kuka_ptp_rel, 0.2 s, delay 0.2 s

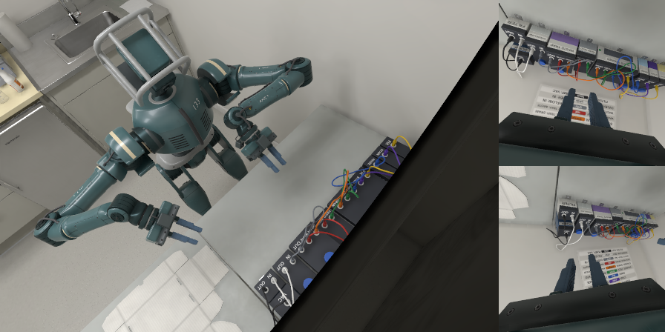R joints 79 81 -58 131 -97 56 -156, 455 -239 322, 70 41 -58, -50 87 1, 25. L joints 99 34 -83 129 53 -100 92, 464 99 287, 76 5 -64, -6 100 1, 25. Torso joints 335. Base. Camera 842 -210 1039, -50 27 -82, 69 70 -19

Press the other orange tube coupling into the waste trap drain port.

L: PTP_REL {A1 0.01, A2 0.07, A3 0.05, A4 0.14, A5 0.04, A6 -0.06, A7 0.04}
